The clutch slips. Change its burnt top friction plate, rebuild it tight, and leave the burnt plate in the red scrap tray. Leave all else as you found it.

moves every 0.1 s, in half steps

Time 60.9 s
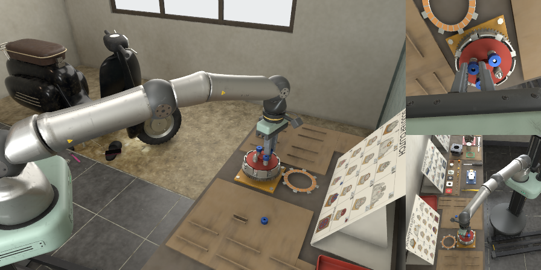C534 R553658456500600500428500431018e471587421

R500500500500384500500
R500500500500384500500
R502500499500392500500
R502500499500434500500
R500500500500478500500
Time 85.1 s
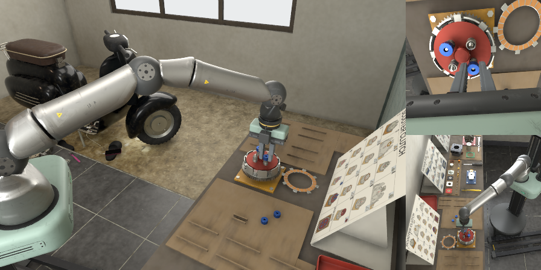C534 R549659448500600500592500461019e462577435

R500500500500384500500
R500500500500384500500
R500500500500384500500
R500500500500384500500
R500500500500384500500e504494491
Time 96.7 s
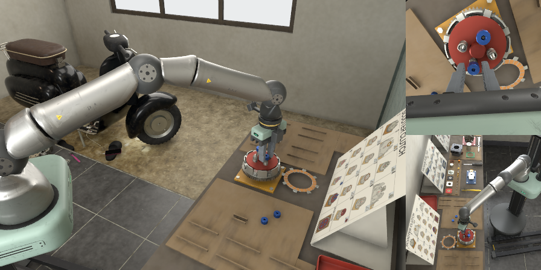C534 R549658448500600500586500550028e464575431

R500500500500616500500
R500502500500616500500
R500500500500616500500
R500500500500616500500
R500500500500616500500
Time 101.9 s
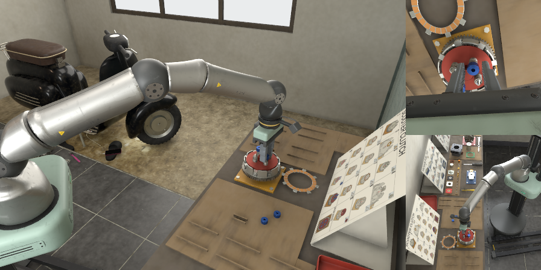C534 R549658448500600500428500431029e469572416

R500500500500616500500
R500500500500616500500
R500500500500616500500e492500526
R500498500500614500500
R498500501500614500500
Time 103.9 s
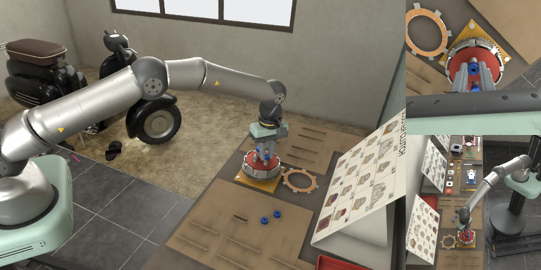C534 R549658448500600500408500461018e468572418

R500500500500384500500
R500500500500384500500
R500500500500386500500
R500502500500386500500
R500498500500410500500
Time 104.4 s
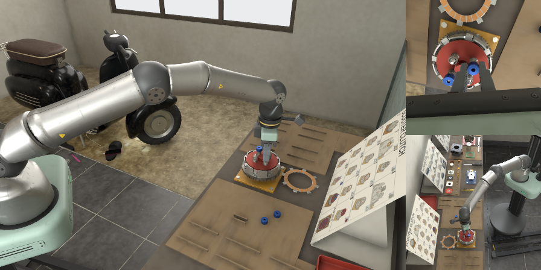C534 R549658448500600500495500400018e470573413

R500492500500458500500
R500490500
hold
hold
hold
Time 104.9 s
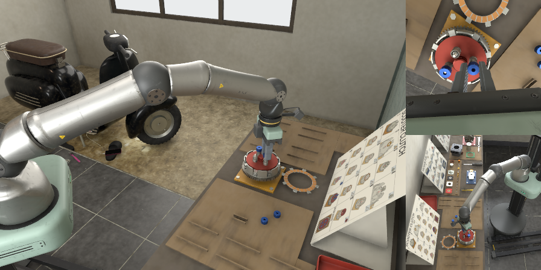C534 R549656448500600500513500401018e470572412

R500490500
R501478497500508500500
R508470477500542500500
R515468454500580500500
R522480437500604500500e500492491
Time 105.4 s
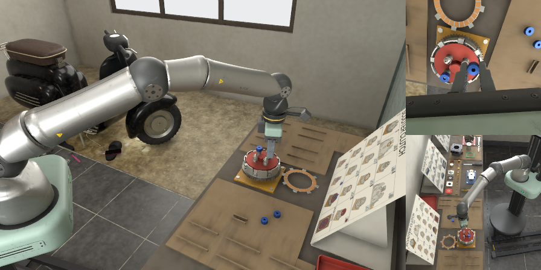C534 R551650441500600500470500404018e469569410

R526496428500612500500
R527508427500614500500
R526518425500616500500
R525532431500616500500
R524542433500614500500
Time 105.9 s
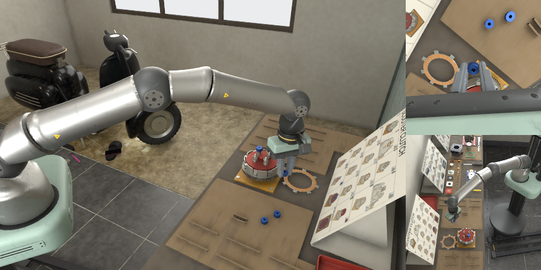C534 R559655421500600500401500484018e472573406

R520554442500614500500
R516564456500616500500
R511572471500616500500
R506574483500610500500
R503560494500586500500
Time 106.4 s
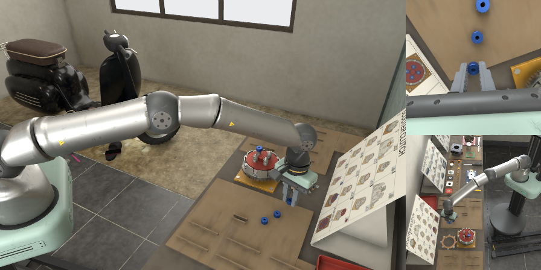C534 R562674412500600500439500579018e476587404

R502542499500560500500
R500528500500542500500
R500520500500530500500
R500510500500516500500
R500504500500506500510
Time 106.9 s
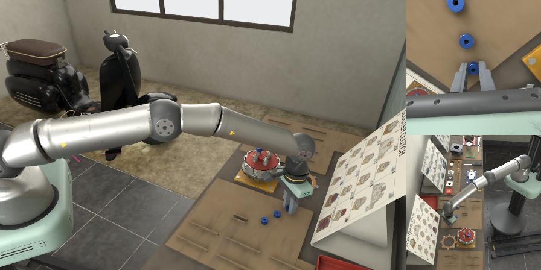C534 R562680412500600500466500594018e476593404

hold
hold
hold
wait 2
R500470500
R500440500500506500500
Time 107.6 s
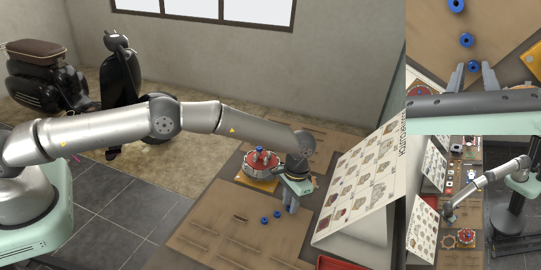C534 R562675412500600500467500594028e476591405

R498424508500542500500
R494428517500582500500
R488430535500602500500
R482434549500610500500
R478444563498614501500
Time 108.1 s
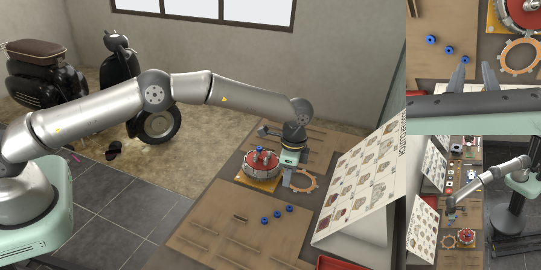C534 R559656421500600500549500587028e472577411

R476456571501614502500
R474468579500614500500
R473474582500614500500
R471484583500614500500
R473492582500614500500e475504561
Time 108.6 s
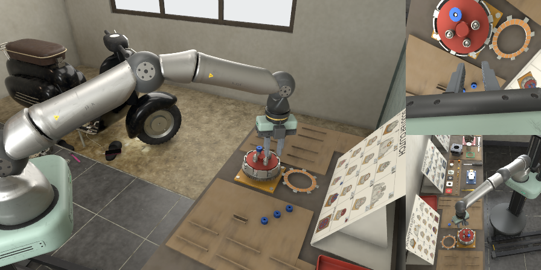C534 R551648443500600500600500495028e465572426

R472500585500614500500
R472508580500608500500
R478516563500592500500
R485522546500572500500
R492518523500542500500
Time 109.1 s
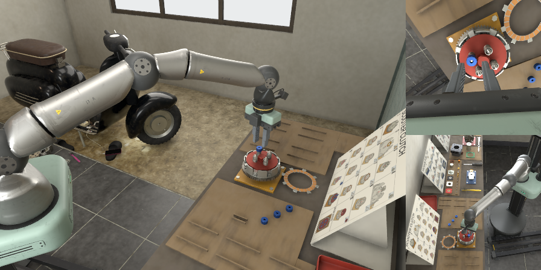C534 R545652460500600500562500421028e459576439

hold
hold
R500500500
R500502500
R500516500
R500532500
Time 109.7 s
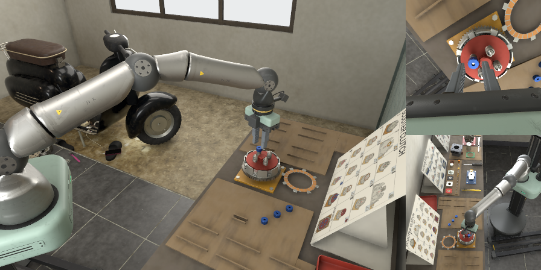C534 R545655461500600500560500420028e459577440

R500530500
R500520500
R500512500
R500506500500500500472
hold
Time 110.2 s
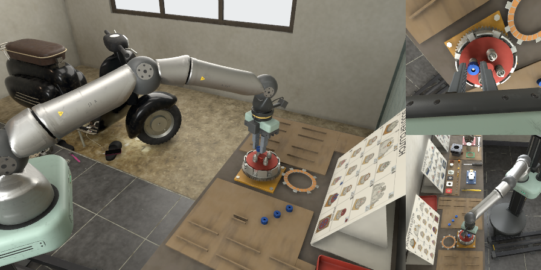C534 R545659461500600500560500420018e460579440

hold
hold
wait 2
R500500500500450500500
R500500500500400500500
R500500500501384502500
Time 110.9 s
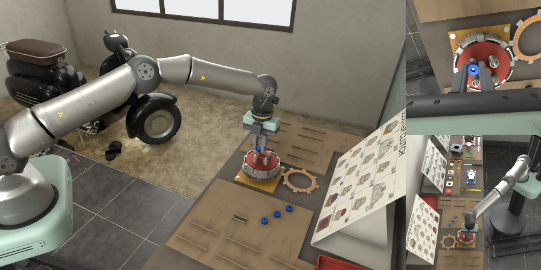C534 R545659461500600500590500457018e460578439

R500500500501384502500
R500500500500384500500
R500500500500382500500
R500500500501382502500
R500500500501384502500
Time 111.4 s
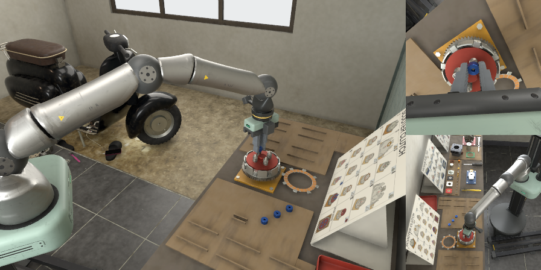C534 R545659461500600500577500563018e462576435

R500500500501384502500
R500500500500384500500e505498493
R500500500500384500500
R500500500500382500500
R500500500500382500500
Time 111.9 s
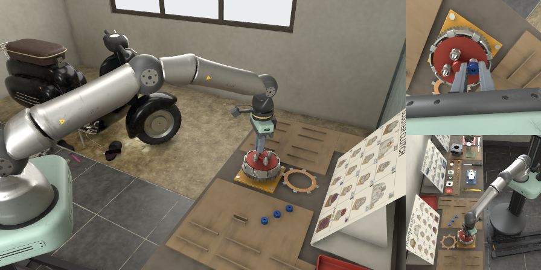C534 R545659461500600500476500597018e464575431

R500500500500384500500
R500500500500384500500
R500500500500384500500
R500500500500384500500
R500500500500382500500
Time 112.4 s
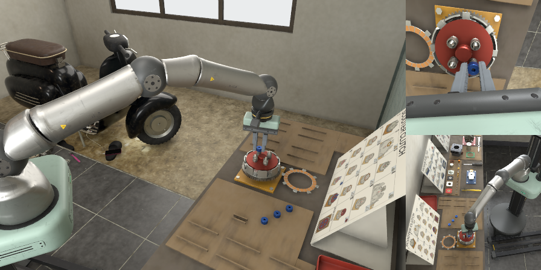C534 R545659461500600500402500521018e466574426

R500500500500382500500
R500500500500384500500
R500500500500384500500
R500500500500384500500
R500500500500384500500
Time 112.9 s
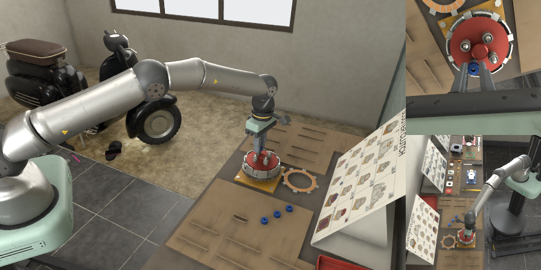C534 R545659461500600500431500428018e468575422

R500500500500384500500
R500500500500384500500
R500500500500392500500
R500500500500434500500
hold
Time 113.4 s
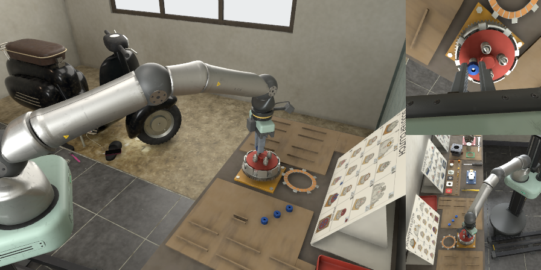C534 R545659461500600500520500402018e469576418

hold
R500500500500500500500
hold
R500500500500500500511
hold
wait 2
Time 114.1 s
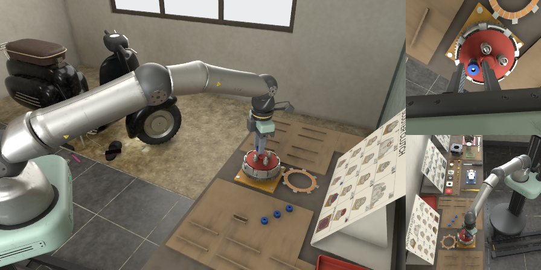C534 R545659461500600500520500402029e469576418

R500500500500508500500
R500500500500550500500
R500500500500594500500
R500500500500612500500
R500500500500616500500
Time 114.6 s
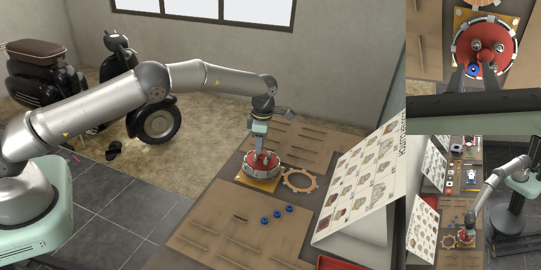C534 R545659461500600500461500408029e468575420

R500500500500616500500
R500500500500616500500
R500500500500616500500
R500498500500616500500
R500498500500616500500
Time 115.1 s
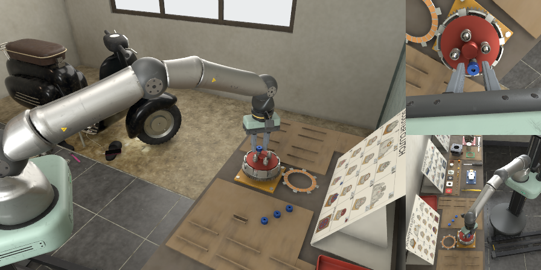C534 R545659461500600500401500484029e466574424

R500500500500616500500
R500502500500616500500
R500500500500616500500e492504526
R500500500500616500500
R501500502500616500500
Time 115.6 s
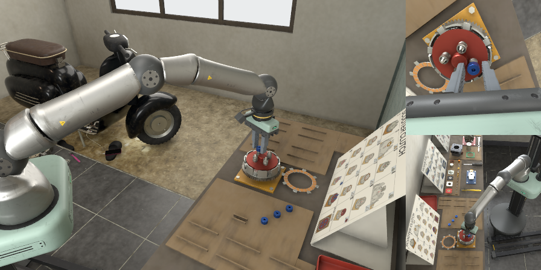C534 R545659461500600500452500588029e464575430

R500500500501616502500
R500500500501614502500
R499500498500616500500
R500502500500616500500
R500500500500616500500
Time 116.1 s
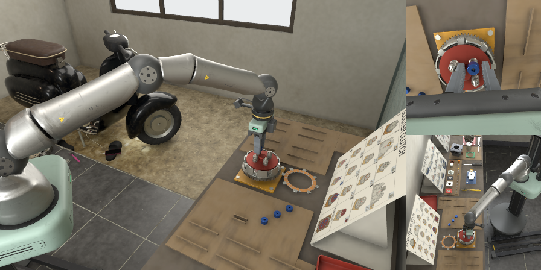C534 R545659461500600500559500581029e463576434

R500500500500616500500
R500500500500616500500
R500500500500616500500
R500500500500616500500
R500500500500616500500
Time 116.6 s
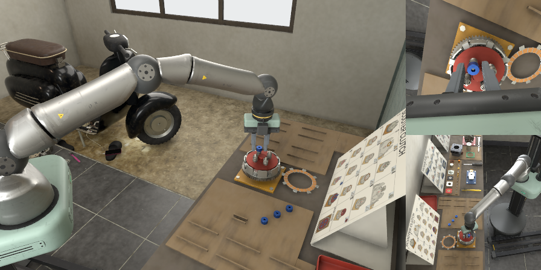C534 R545659461500600500598500482029e461577437

R500500500500616500500
R500500500500608500500
R500500500500566500500
R501500502500522500471
hold
